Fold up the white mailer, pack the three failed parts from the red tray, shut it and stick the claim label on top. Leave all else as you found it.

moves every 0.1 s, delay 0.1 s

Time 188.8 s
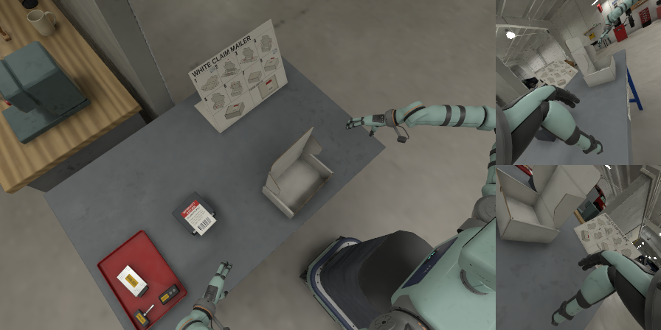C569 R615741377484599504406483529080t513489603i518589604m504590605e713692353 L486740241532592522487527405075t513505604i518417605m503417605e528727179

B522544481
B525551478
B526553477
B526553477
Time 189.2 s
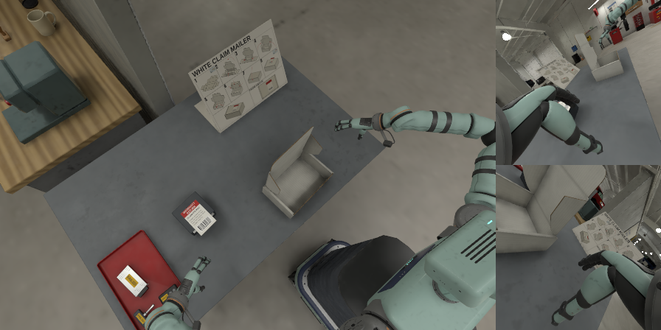C569 R601742373485599505407484534080t513489603i518589604m504590605e700692344 L465742245534592521482528406075t513505604i518417605m503417605e505727181

B525550479
B521543481
B517534485
B512524490
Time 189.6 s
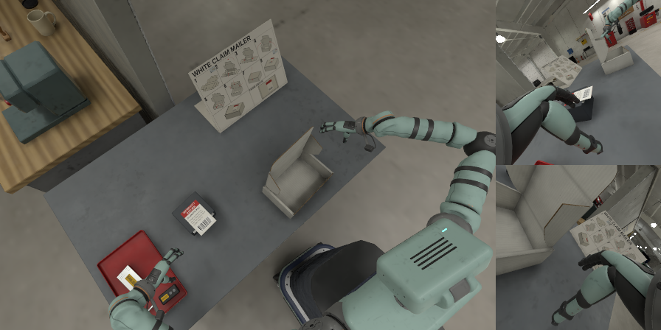C569 R587741371485599507410484540080t513489603i518589604m504590605e684692335 L442742252535592518476528407075t513505604i518417605m503417605e479727185

B505512495
hold
hold
hold
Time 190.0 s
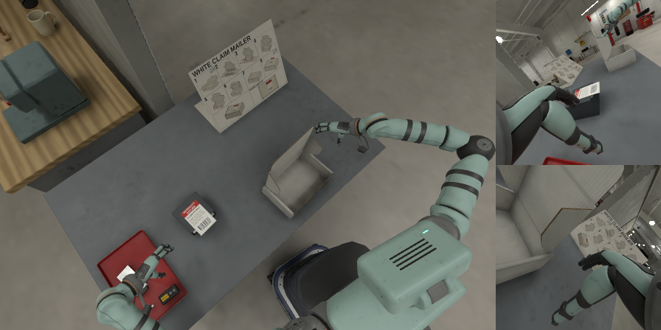C569 R583741370485599507411484542080t513489603i518589604m504590605e680692332 L436742254535592518474528407075t513505604i518417605m503417605e471727186

hold
hold
hold
hold
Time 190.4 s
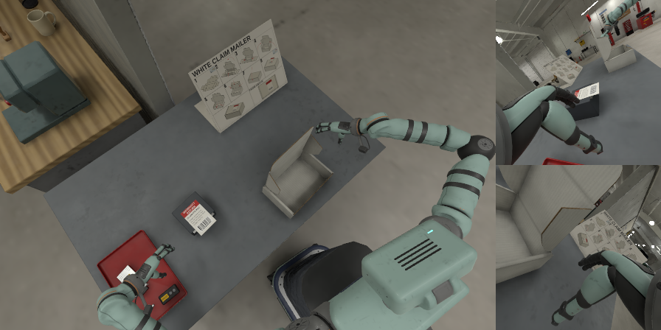C569 R583742370485599507411484542080t513489603i518589604m504590605e679692333 L437742254535592518474528407075t513505604i518417605m503417605e471727187

hold
hold
L492502495501502507500
L482505491503504515500
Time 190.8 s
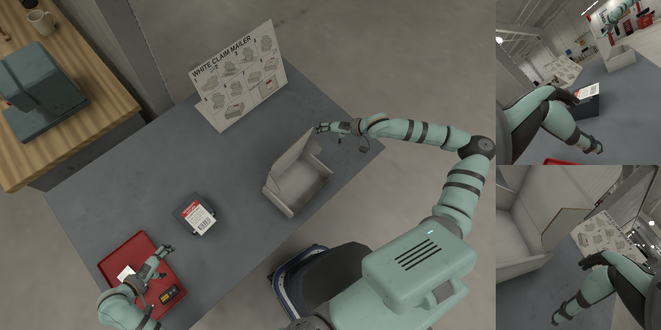C569 R583741370485599507411484542080t513489603i518589604m504590605e679692333 L437741254535592518474528407075t513505604i518417605m503417605e471727187

L479506489503504517500
L480506489503504517500
L480506489503505517500
L480506489503505518500
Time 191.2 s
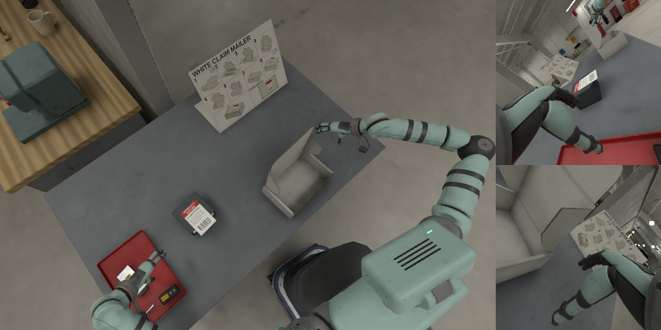C569 R583741370485599507411484542080t513489603i518589604m504590605e679692333 L427745250514597521462524411075t513505604i518417605m503417605e471727188

L480506490503504518500
L480506490503504517500
L479506489503504517500
L480507489503504518500
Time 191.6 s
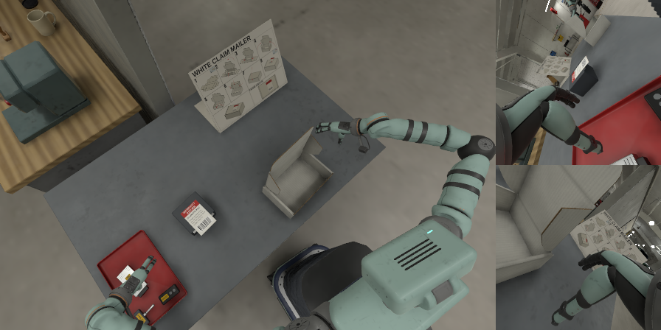C569 R583741370485599507411484542080t513489603i518589604m504590605e679692333 L417748245490596525450517415075t513505604i518417605m503417605e471729189

L480507489503504518500
L480507489503505517500
L480507489503505517500
L481506490503504517500
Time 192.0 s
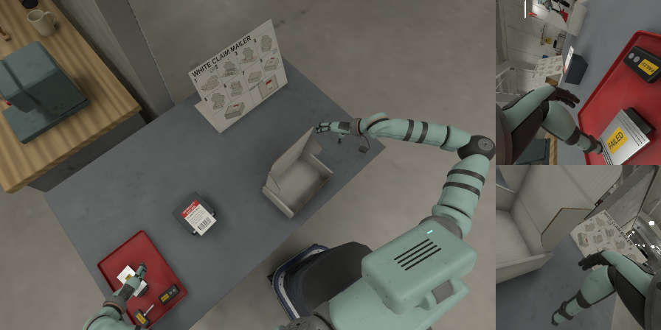C569 R583741370485599507411484542080t513489603i518589604m504590605e679692333 L406752241468589532441507420075t513505604i518417605m503417605e472731190

L489503494
L497499498500500504500
hold
hold
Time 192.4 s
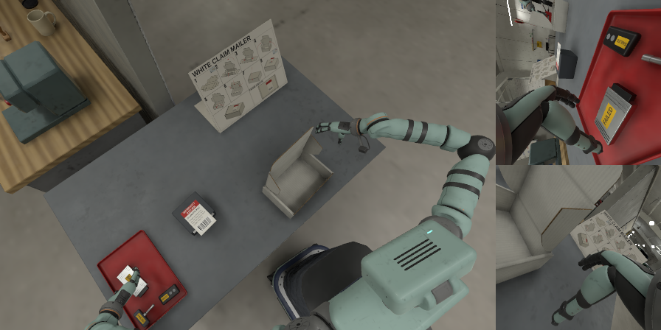C569 R583741370485599507411484542080t513489603i518589604m504590605e679692333 L400754238455582536437500422075t513505604i518417605m503417605e472732191

hold
hold
L501511500
L501524500501500499500
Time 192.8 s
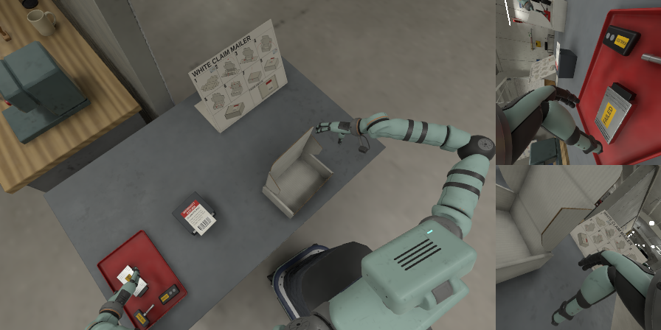C569 R583741370485599507411484542080t513489603i518589604m504590605e679692333 L400755238455582536437499422075t513505604i518417605m503417605e472732191

L501525499
L502521499
L502516499
L502510500
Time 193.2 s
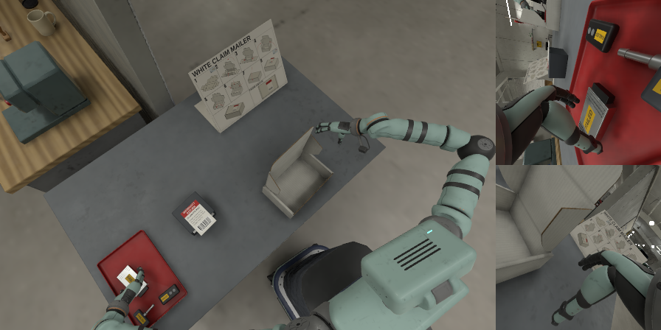C569 R583741370485599507411484542080t513489603i518589604m504590605e679692333 L400766238456582536437501422075t513505604i518417605m503417605e473735193

L501504500
L501501499
hold
hold
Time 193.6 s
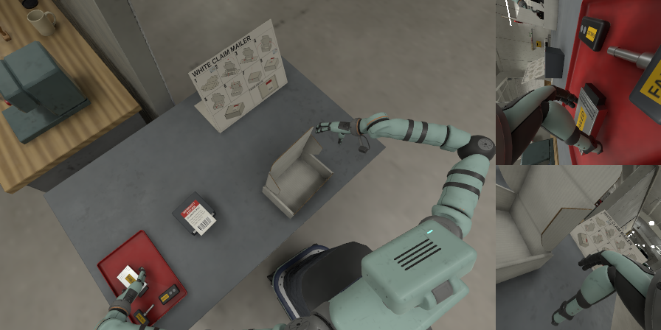C569 R583741370485599507411484542080t513489603i518589604m504590605e679692333 L400769238456582536437501422075t513505604i518417605m503417605e474736193

L501498500t500497500i500504500m500503500
Lt500495500i500506500m500505500
Lt500495500i500506500m500505500
Lt500495500i500506500m500505500
Lt500495500i500506500m500505500
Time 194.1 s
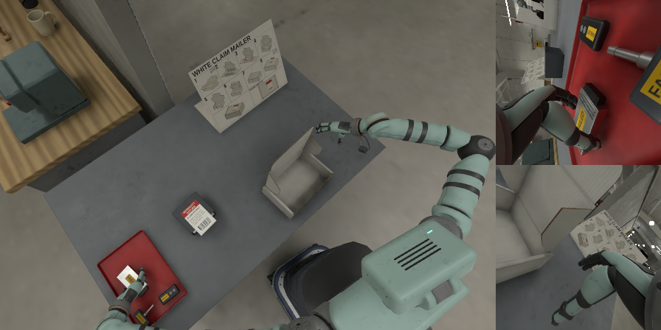C569 R583741370485599507411484542080t513489603i518589604m504590605e679692333 L400769238456582536437501422064t513499605i517424605m503422605e474736193

Lt500495500i500506500m500505500
Lt500495500i500506500m500505500
Lt500501500i500505500m500505500
Lt500501500i501500500m500505500
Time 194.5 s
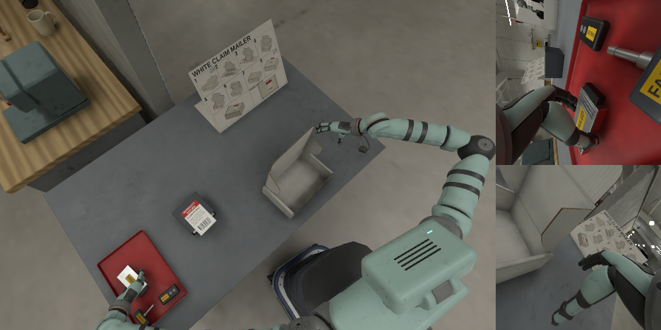C569 R583741370485599507411484542080t513489603i518589604m504590605e679692333 L400769238456582536437501422054t513496604i517430605m503428605e474736193

Lm500505500
Lt500498500i500501500m500499500
Lt500483499i499511499m500503499
Lt501469496i499520497m500509498
Lt503460491i499525494m500513497
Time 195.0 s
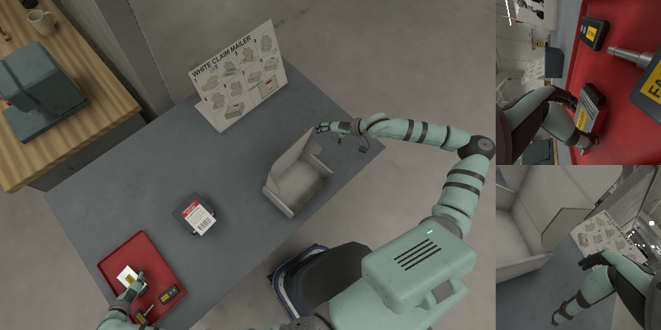C569 R583741370485599507411484542080t513489603i518589604m504590605e679692333 L400769238456582536437501422051t513495604i518432605m503431605e474736193

L501497500t503462491
L501492500t503461490i500526494m501515497
L502485499
L502474499
L502466499
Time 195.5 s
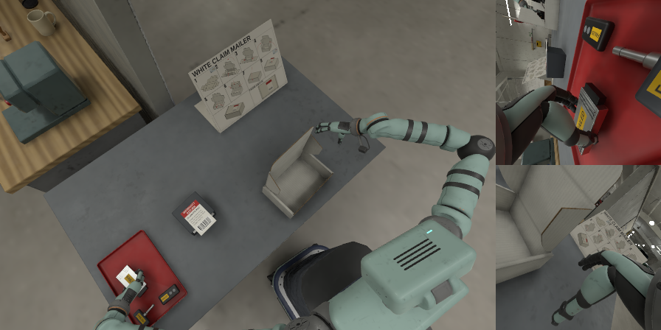C569 R583741370485599507411484542080t513489603i518589604m504590605e679692333 L400766238456582536438501422050t513494605i519432605m504431605e474736193

L502476499
hold
hold
L501498500
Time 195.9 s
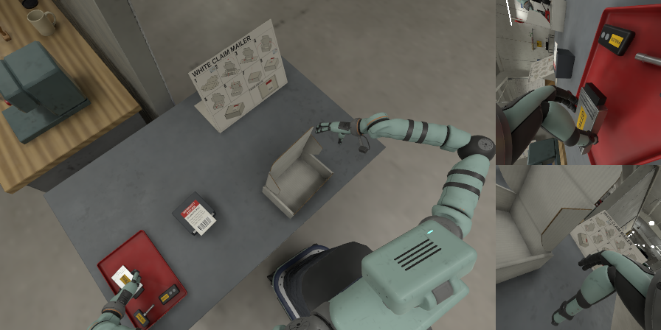C569 R583741370485599507411484542080t513489603i518589604m504590605e679692333 L400758238456582536438501422050t513494605i519432605m504431605e473733191

hold
hold
hold
L501496500
hold
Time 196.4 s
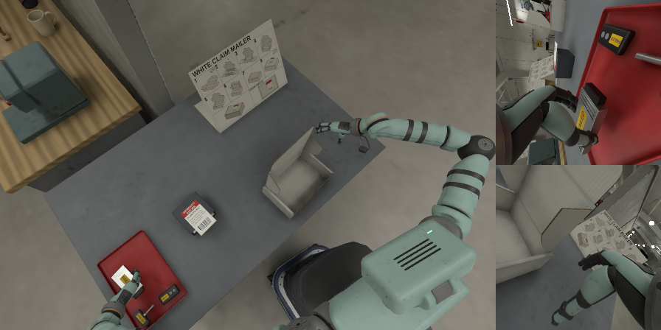C569 R583741370485599507411484542080t513489603i518589604m504590605e679692333 L400758238456582536437501422050t513494605i519432605m504431605e473733191

hold
Lt504461489
hold
L511495505499501501500e505510500
L529491517497502503500e511522494
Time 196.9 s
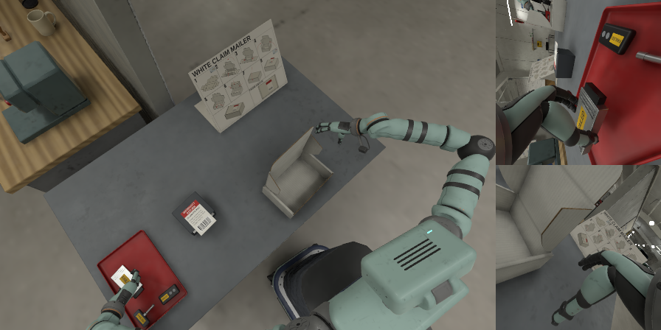C569 R583741370485599507411484542080t513489603i518589604m504590605e679692333 L400757238456582536437501422050t514494605i519432605m504431605e472733192

L540489524496503503500
L544487526496504502500
L545486526496504502500
L544484525497504502500
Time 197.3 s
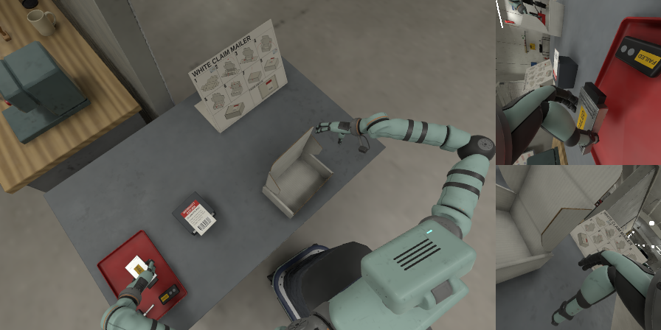C569 R583741370485599507411484542080t513489603i518589604m504590605e679692333 L415754248453582533435493424050t515494604i519432605m504431605e478741187

L543483524497504502500e502503499
L543483523497504502500e500500502
L544482523497504501500e497495502
L544480522497504501500e493491503
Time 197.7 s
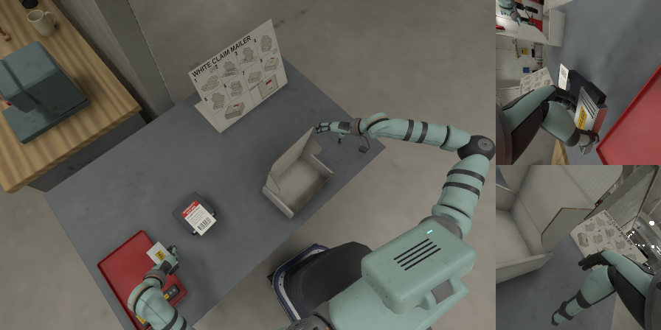C569 R583741370485599507411484542080t513489603i518589604m504590605e679692333 L434747259451582530432486428050t515494604i519432605m504431605e479743185

L543480521497504501500e491488506
L543479521498504501500e490486508
L543478520498504501500e489483511
L543478519498504500500e487481514
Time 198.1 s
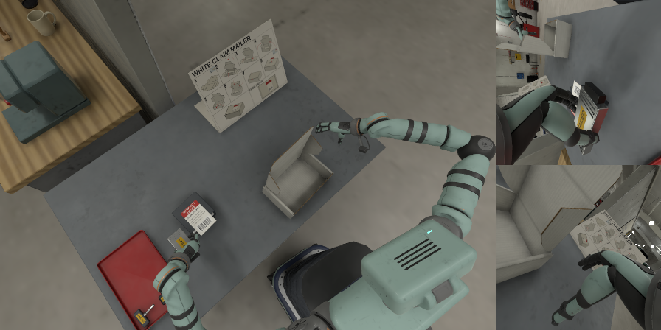C569 R583741370485599507411484542080t513489603i518589604m504590605e679692333 L453739269451582529428481433050t515494604i519432605m504431605e476738186

L543477519498503500500e487478517
L543476518499503500500e487477521
L543475517499503500500e488476524
L543477517499503500500e490476528
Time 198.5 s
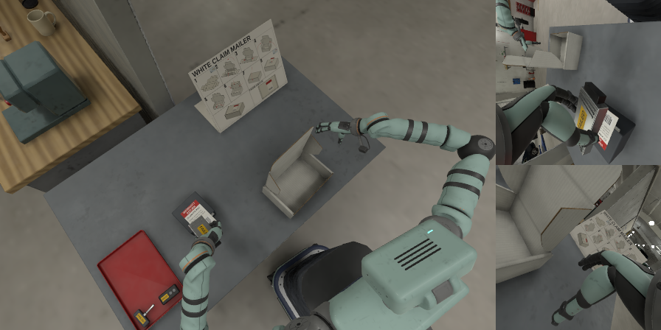C569 R583741370485599507411484542080t513489603i518589604m504590605e679692333 L471730278451582529426478437050t515494604i519432605m504431605e470728193

L544476517500503500500e492476532
L544477517500503499500t501461490i498527493e494477535
L544478517e497477539
L544478517501502499500e500478541
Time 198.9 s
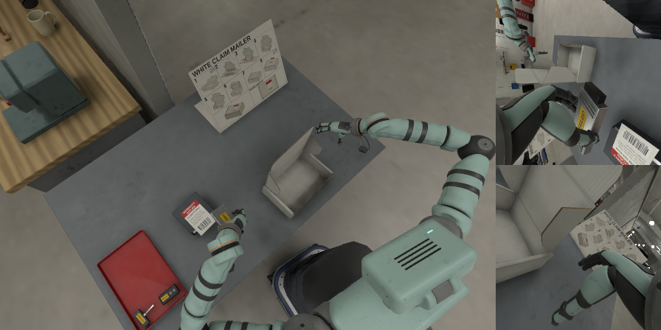C569 R583742370485599507411484542080t513489603i518589604m504590605e679692333 L490721286452583529424476440050t515494605i519432605m504431605e466717207

L545480518501502499500e503481543
L545482518501502498500e508483545
L545484519502501498500e511486545
L546488520503500498500e515488545
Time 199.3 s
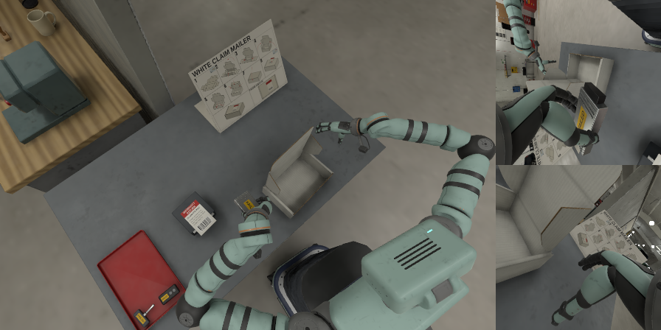C569 R583741371485599507411484542080t513489603i518589604m504590605e679692332 L510713294453583530422477442050t514494605i518432605m504431605e467707225

L546493521503500497500e519492544
L545498522503500497500e522498542
L544504523504499497500e524505540
L542509524505498497500e526511536
